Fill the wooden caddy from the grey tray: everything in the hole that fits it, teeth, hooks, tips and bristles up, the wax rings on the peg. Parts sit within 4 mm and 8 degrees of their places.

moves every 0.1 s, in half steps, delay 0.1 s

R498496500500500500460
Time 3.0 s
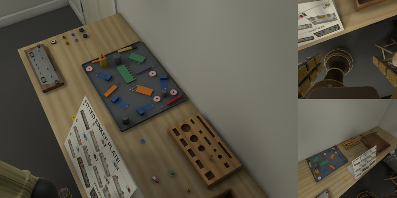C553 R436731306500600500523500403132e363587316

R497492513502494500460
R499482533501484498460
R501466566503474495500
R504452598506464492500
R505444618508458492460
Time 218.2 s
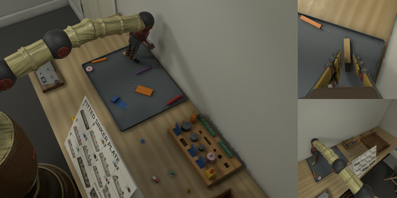C553 R472779533474594522562499578031e407689456

R497522497
R497516497
hold
R495500495
hold
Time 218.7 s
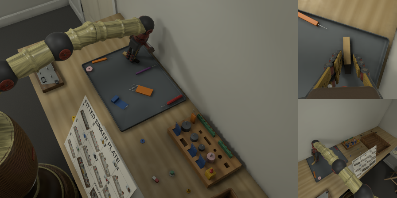C553 R472784533474594522562499578031e408692456

R495496495500500500478
R497496497
hold
hold
hold
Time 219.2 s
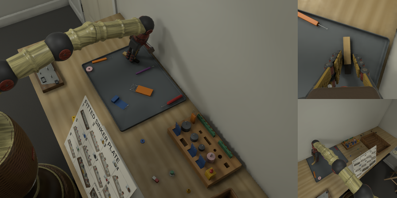C553 R472784533474594521562500578029e408693456

hold
hold
hold
hold
hold
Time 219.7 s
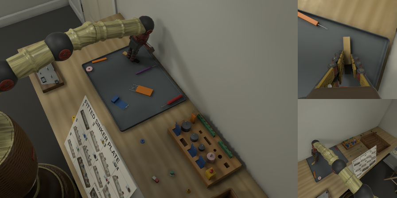C553 R472784533474594522562499578019e408692456

R492484492496500499500
R486474485487502499500
R474462467469506497500
R463458447450510495500
R462456427436514490500
R469460411427516484500
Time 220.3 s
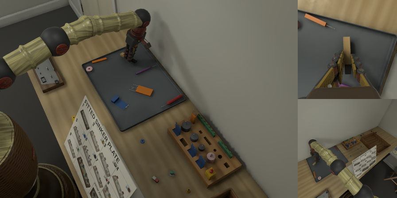C553 R468778528476597504566513574019e404687459

R479466400425516476500
R488466396427516470500
R496470394430514463500
R502474395432510456500
R513482396437506449500
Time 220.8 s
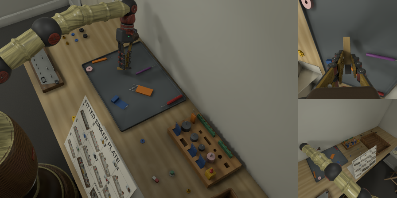C553 R464770504493586449581534548019e396683466

R520488403442502444500
R529498411447498439500
R533508422453494439500
R530512444466492450500
R523510466478494466500
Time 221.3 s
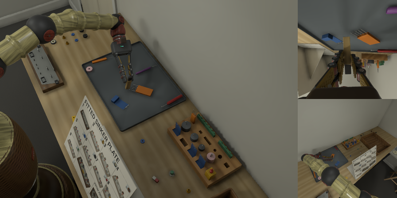C553 R470769481526548416593510534019e391684469

R510504483490496482500
R503500493496498493500
hold
hold
hold
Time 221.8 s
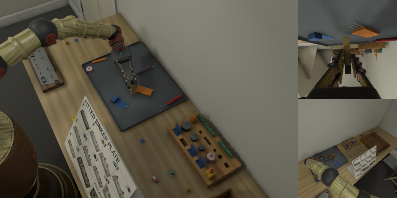C553 R473771477535535413593498536019e391688470

hold
R499498496
hold
hold
R500496498
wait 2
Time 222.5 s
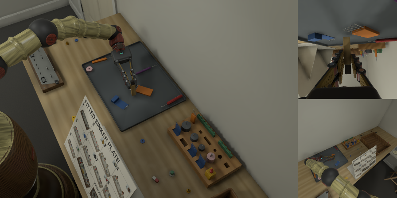C553 R474771477535535413593499536019e391689470

R497504497
R497510497
R497512497498500500500
R499510496498500500516
hold
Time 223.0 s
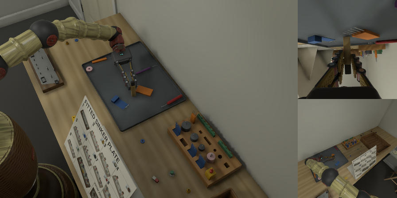C553 R474774477535534413593499536019e391691471

hold
hold
R497498497
hold
hold
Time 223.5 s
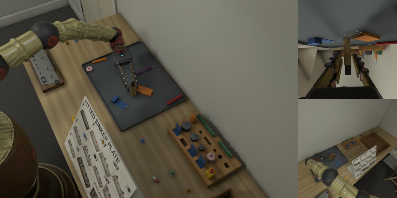C553 R474775476534534412593499536034e392692471

hold
R499496496502500500500
R501494494511500504500
R502492489525500509500
R503488485540500513500
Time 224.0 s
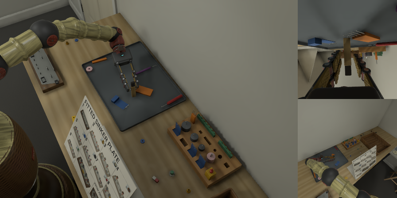C553 R474775476534538414593499536035e392690470

R504490481550500519500
R505488485545500518500
R503492487536502514474
R499496494520502508500
R500496498
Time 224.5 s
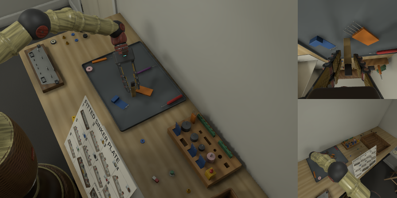C553 R475773473527569433593498536035e392668459

hold
hold
hold
hold
hold
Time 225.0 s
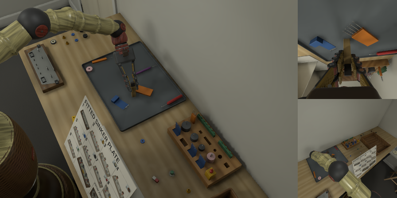C553 R475773473526570434593499536020e392667458

hold
hold
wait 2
R499486496506506499500
R502476491511514495500
R514464480522534487500
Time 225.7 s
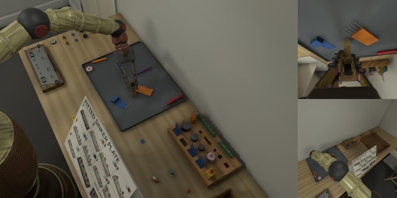C553 R475772473525571435594497533019e392666457

R525460467534554480500
R539460454541570474500
R546464444545580471500
R551468439543584474500
R557468437541586474500
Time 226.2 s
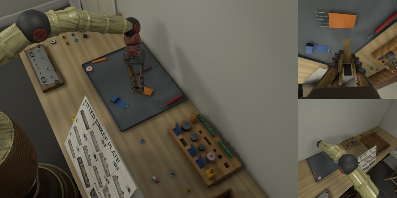C553 R484764463509587451594476475019e398659445

R557470435540586476500
R559472435538588477500
R561470434536590479500
R561470434535590482500
R563472434535590484500
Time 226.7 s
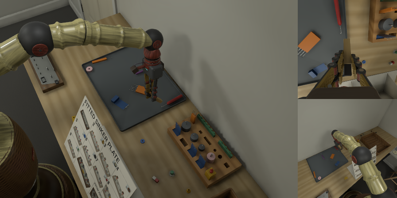C553 R500757447500598480541482410019e406654426

R563474434534590486500
R563476436534592488500
R563476436533592490500
R563476436533592492500
R565476436536592494500
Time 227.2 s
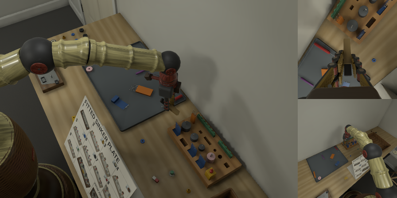C553 R517751431506599509461510409019e412654408

R563480436538592497500
R566480437538590497500
R566482439539590499500
R564482442539590501500
R563486444542588503500
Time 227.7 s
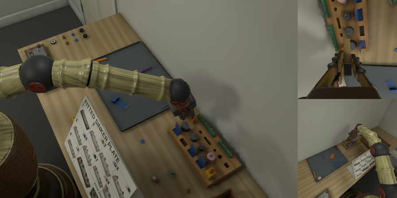C553 R534747415523592530409531473019e415657393

R565486446544588502500
R566490450546586504500
R563492454548586503500
R561500463550584505500
R555504473550578503500
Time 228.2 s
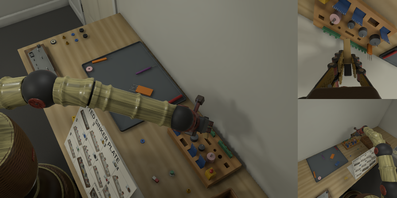C553 R552745402547579539419520555019e418661383

R542506486539562501500
R524508498529544501500
R509502504515522501500
R499500504504508499500
hold
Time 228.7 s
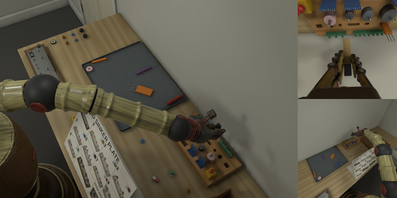C553 R561746398561570537448499586019e418663381

hold
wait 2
R497496505
R496496507
R494496508
R495496505
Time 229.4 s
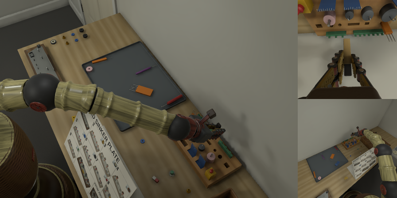C553 R561746399561570537449499586019e418663381

hold
hold
hold
B502494500
B507480500
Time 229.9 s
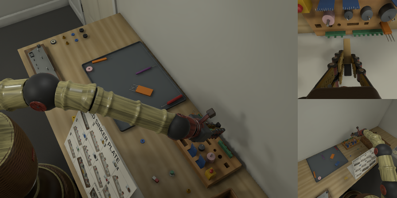C553 R561746399561570537449499586019e418663382

B512465501
B515455501
B516453500
B514459500
B510472500
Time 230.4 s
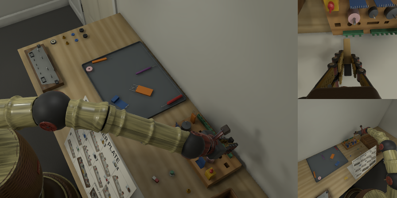C553 R572747382561570537449499586019e428664366

hold
hold
hold
hold
hold
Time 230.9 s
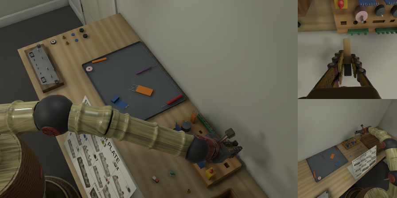C553 R574746380561570537448500586019e431662361

R499516496
R498530499
R496554499
R499564494
R497556497
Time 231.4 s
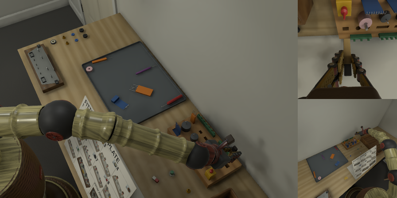C553 R574755378561570537448499586019e433666360

R497534497
R496512499
hold
hold
hold
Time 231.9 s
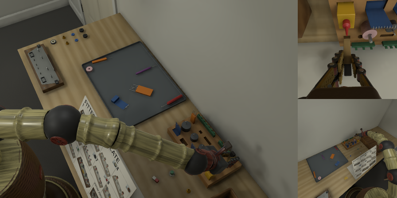C553 R574762377561570537449500586019e435671359

hold
hold
hold
R498494500
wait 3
R494500501
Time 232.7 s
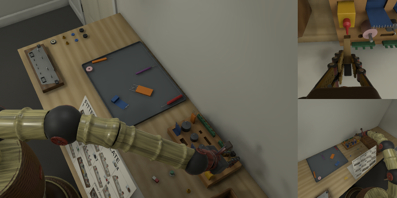C553 R575762377561570537449499586019e435672359

R492506502
R492512502
R494512501
R494510501
R496508501
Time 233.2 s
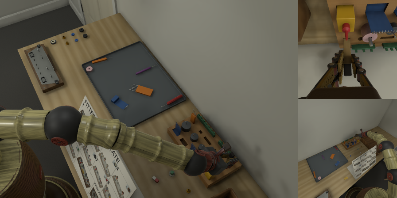C553 R574764377561570537449499586019e435673359

hold
hold
hold
hold
R496508501
R496518501
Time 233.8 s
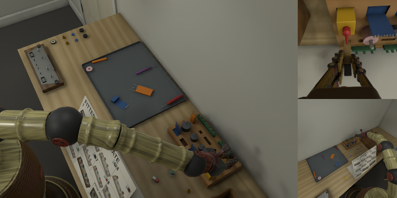C553 R574766377561570537449500586019e435673359

R496522501
R497514503500500500510
R497504503500500498509
hold
hold
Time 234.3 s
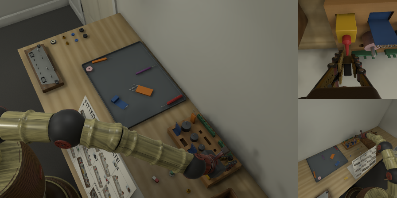C553 R574771377561570537448499586019e436676359

R496494501
hold
hold
hold
R496480501
R496460501
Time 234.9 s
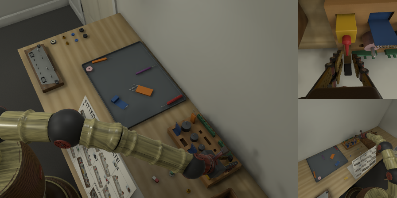C553 R574770377561570537449500586028e436676359

R497424503498496499500
R491404506491488498500
R485392516480470492500
R472402529468450487479
R454422548459432481500
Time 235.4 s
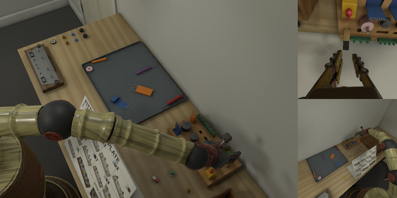C553 R572750379559571539437510577028e433666360

R439440564454422478500
R424460579453416476500
R418472587455414476500
R411484593457414473500
R407490596459414473500
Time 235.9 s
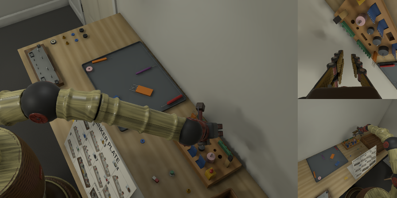C553 R556738396545576546412546511018e425653366

R404496598461412472500
R404502600463410474500
R402508599465410473500
R402510599467410471500
R402512599468410470500
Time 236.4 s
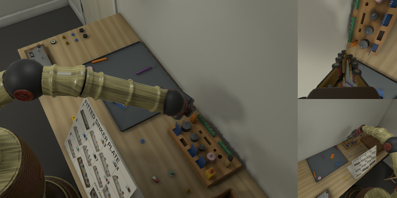C553 R532739421530583548448556435004e415643376

R402514601471410472500
R402516599473408473500
R404518598475408473500
R403520596477410472500
R403520596480410474500
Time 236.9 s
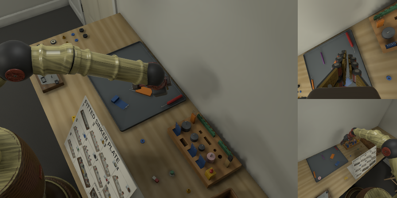C553 R508744447515589544528539412004e405638388

R403520595481408474500
R405522594482408475500
R407524594482408475500
R407526594484408477500
R407528594486406476500
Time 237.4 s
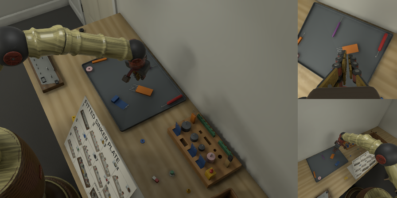C553 R483750472504593535590512458004e398638401

R406528592487406478500
R406528592487406480500
R408530591487406480500
R412530590489404480500
R412532588490404482500
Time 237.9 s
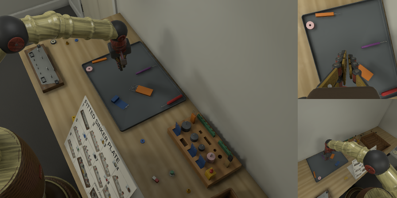C553 R460759496497597523591493540004e392642417

R414534588490404484500
R415538585491404486500
R420538580491404488500
R423540575491404488500
R432540567491406490500
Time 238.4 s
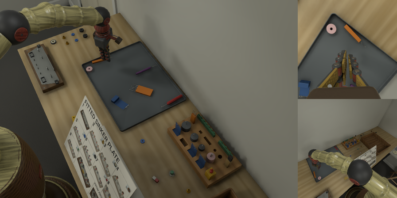C553 R439769519496599510528492596004e385651434

R441542557489410490500
R462534538492428492500
R478524520495450495500
R491510504500474498500
hold
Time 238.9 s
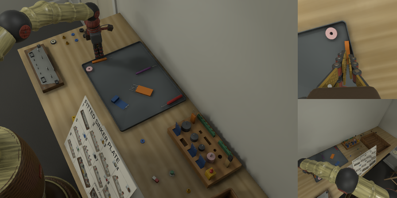C553 R428779530500600500465500594004e380661447

hold
hold
hold
hold
R499496496
R501496494
